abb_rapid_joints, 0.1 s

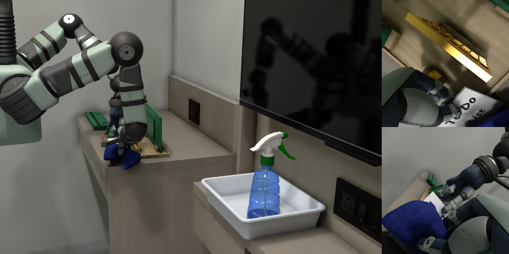R joints 125 17 -4 124 -60 -4 -92, 392 -48 56, 9 49 -87, 19 85 50, 9, tips 23 18 105, 19 42 105, 3 38 105, -10 38 102. L joints 131 13 44 110 33 -35 86, 408 26 64, -24 -70 -67, -5 -68 73, 0, tips 13 -33 105, 21 -44 106, 5 -45 106, -8 -36 47. Torso joints 613. Base. Camera -69 -1418 507, 45 86 -25, 89 -46 2
T_ROB_R: MoveAbsJ [124.8,17.0,-3.6,124.1,-60.3,-3.9,-91.5], vmax, fine, tool0;
T_ROB_R: g_MoveTo 9.4;
T_ROB_R: Set_thumb [22.6,17.7,105.2];
T_ROB_R: Set_index [18.7,41.9,105.4];
T_ROB_R: Set_middle [2.6,37.6,105.1];
T_ROB_R: Set_ring [-10.3,38.0,101.9];
T_ROB_L: MoveAbsJ [130.9,12.6,43.6,110.0,33.3,-34.7,85.7], vmax, fine, tool0;
T_ROB_L: g_MoveTo 0.0;
T_ROB_L: Set_thumb [13.3,-33.5,105.1];
T_ROB_L: Set_index [20.8,-44.0,105.8];
T_ROB_L: Set_middle [5.1,-45.3,105.7];
T_ROB_L: Set_ring [-8.5,-36.3,47.2];
Set_torso [613.3];
Set_base [0.0,0.0,0.0];

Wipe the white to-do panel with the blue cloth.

T_ROB_R: MoveAbsJ [131.2,21.2,-10.4,126.9,-61.4,-11.4,-92.6], vmax, fine, tool0;
T_ROB_R: g_MoveTo 0.4;
T_ROB_R: Set_thumb [15.4,44.0,97.3];
T_ROB_R: Set_index [15.6,27.3,99.1];
T_ROB_R: Set_middle [4.2,32.4,101.5];
T_ROB_R: Set_ring [-10.3,38.2,101.8];
T_ROB_L: g_MoveTo 0.1;
T_ROB_L: Set_thumb [15.6,-44.8,100.9];
T_ROB_L: Set_index [18.3,-37.4,103.7];
T_ROB_L: Set_middle [5.1,-39.8,103.2];
T_ROB_L: Set_ring [-8.5,-36.4,47.2];
Set_base [0.0,0.1,0.0];
